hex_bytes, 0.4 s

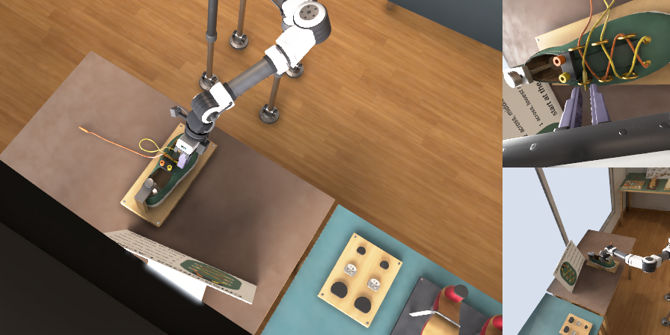R -77 1576 600, -28 89 -35, 47 45 76, 14. Base. Camera 1699, 7 93 35, 100 -8 0

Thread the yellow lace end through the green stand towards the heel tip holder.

7FE8028897FE80B818FFF800800800
